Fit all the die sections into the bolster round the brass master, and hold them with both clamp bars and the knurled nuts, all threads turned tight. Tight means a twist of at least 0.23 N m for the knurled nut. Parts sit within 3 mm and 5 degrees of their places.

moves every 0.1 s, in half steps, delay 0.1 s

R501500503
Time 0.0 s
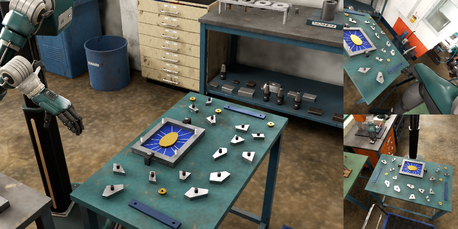C533 R407680512500600501598500481096t515488623i521606624m504606625r487607622l472604602e328673556

Rm500498500
Ri498500500m500481499r500489501l500498501
R499498502i496500500m500456485r500458494l502476507
Ri495500500m502445462r502437467l506446496
Rm502460457r503451448l507440468
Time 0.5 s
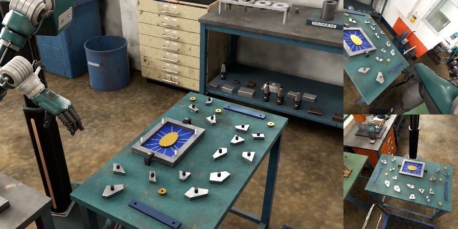C533 R407680512500600501598500481085t515488623i518605624m504571617r487576620l473588608e328673556

Ri498500500m502484470l505463455
Rm501496488l501490465
Rm500499494l500500486
Ri500499500m500500495r500500495l500501495
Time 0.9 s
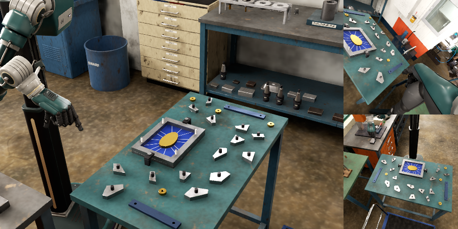C533 R407680512500600501598500481072t515488623i515605624m506544579r490540571l478538564e328673556

R501498503t500506501i500494501l500501497
R501496503t500511501i500489501
Rt500512501i500486501
Rt500513500i500486500
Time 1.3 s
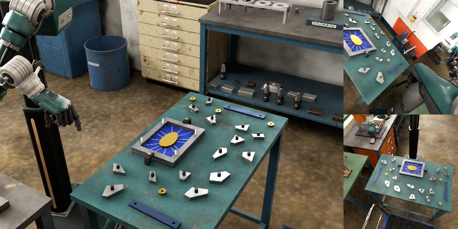C533 R407679512500600501598500481059t515496624i515596625m506544574r490540566l478539560e328673555

R499498504t500512500i500487500
Rt500513500i500487500
Rt500513500i500488500
Rt500511500i500488500
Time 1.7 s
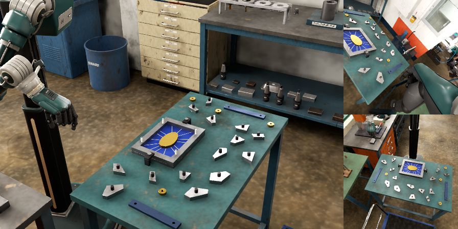C533 R407679512500600501598500481035t515512624i515578625m506544574r490540566l478539560e328673555

Rt500509500i500495500
R501500504t500509500i500496500
Rt500501499i500496499l501500500
Rt501513497i502483496m500500498r500501498l501500498
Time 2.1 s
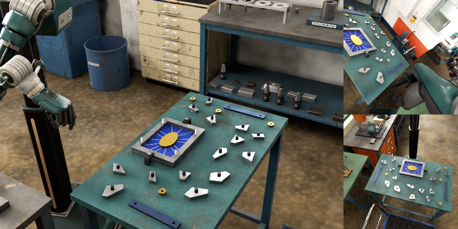C533 R407679512500600501598500481018t515524624i516570625m506544574r490540566l478539560e328673555

R501498503t500502500i500498500m500500501r500501500l501500500
Rt500509499i500494499m500500499r500500499l500500499
Rt499497501i498507502m500500501r500500501l500500501 B501501500
Rt500505499i500495499m500500499r500500499l500500499 B504505497
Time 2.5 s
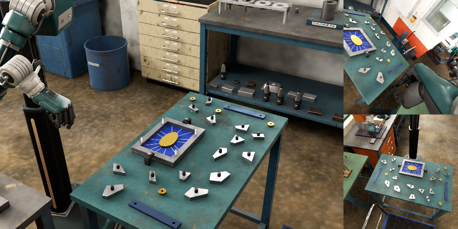C533 R407679512500600501598500481007t515530623i516562624m506544573r490540565l479539559e328673555

Rt500496501i499505501m500500501r500500501l500500501 B510512492
B518521486
B525529482
B532536477
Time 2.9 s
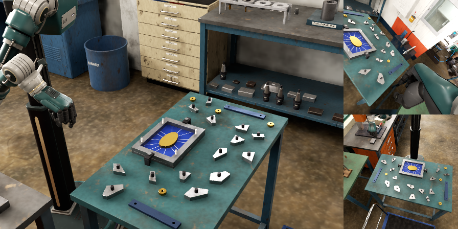C533 R409679515500600501598500479012t515528624i515566625m506544574r490540566l479539560e331673560

B537542473
B542547470
B545550468
B547552466
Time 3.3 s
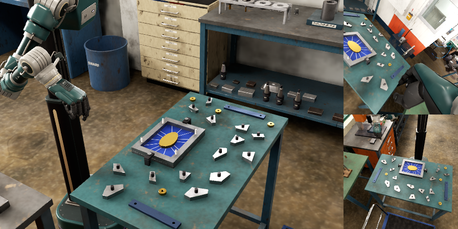C533 R418679526500600501596500471013t515527624i515567625m506544574r490540566l479539560e342673575

B547553465
B547553465
B546551467
B543548469
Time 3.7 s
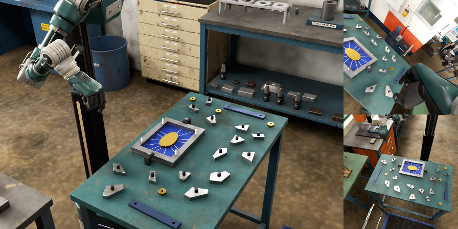C533 R429679538500600501592500462014t515527624i515567625m506544574r490540566l479539560e359673595

B538543472
B533538475
B528531480
B521524484
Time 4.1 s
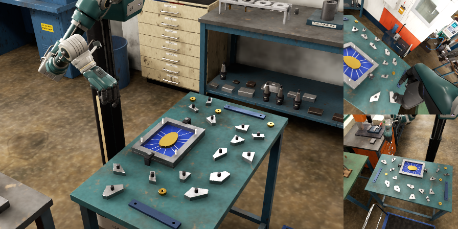C533 R440679547500600501589500455014t515527624i515567625m506544574r490540566l479539560e374673609

B514516490
B506508495
hold
hold
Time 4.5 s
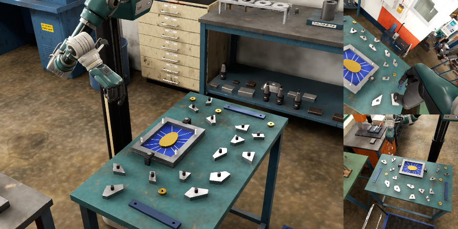C533 R444679549500600501588500453014t515527624i515567625m506544574r490540566l479539560e381673615

hold
hold
hold
hold
